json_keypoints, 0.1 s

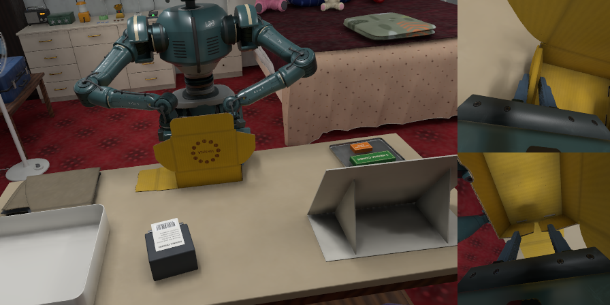R 421 -130 882, 0 -1 -100, 100 -3 0, 56. L 455 89 844, 54 -4 -84, -3 -100 2, 20. Base. Camera 1644 -44 1593, -86 8 -51, 13 99 -8
{"right": {"points": [421.3, -129.0, 1001.9, 383.7, -128.8, 881.8, 459.2, -131.0, 882.0]}, "left": {"points": [390.4, 93.1, 945.5, 454.4, 68.8, 844.9, 455.7, 108.9, 844.0]}, "base": [0.0, 0.0, 0.000]}

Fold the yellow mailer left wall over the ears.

{"right": {"points": [421.6, -129.3, 999.6, 383.4, -129.1, 879.7, 459.1, -131.3, 879.5]}, "left": {"points": [393.6, 95.6, 945.8, 456.7, 78.6, 844.0, 457.5, 109.7, 844.0]}, "base": [0.0, 0.1, 0.000]}
